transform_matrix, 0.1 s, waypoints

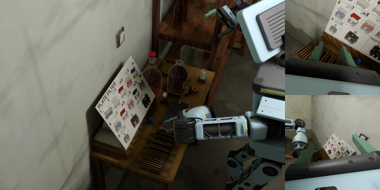R 393 -170 577, 47 88 -7, 81 -40 43, 110. L 450 220 190, 80 47 -38, 50 -86 0, 50. Base. Camera 67 1290 1544, 31 -64 -71, -90 -44 0
right matrix: -0.350 0.812 0.466 0.393 0.257 -0.395 0.882 -0.170 0.901 0.429 -0.071 0.577; gripper: 0.110
left matrix: 0.327 0.504 0.799 0.450 0.189 -0.864 0.467 0.220 0.926 -0.001 -0.378 0.190; gripper: 0.050
base: 0.000 0.000 0.000

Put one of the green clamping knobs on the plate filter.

right matrix: -0.349 0.811 0.468 0.393 0.257 -0.398 0.881 -0.170 0.901 0.428 -0.070 0.578
left matrix: 0.328 0.501 0.801 0.450 0.187 -0.866 0.464 0.219 0.926 -0.002 -0.377 0.190
base: 0.001 0.000 0.004
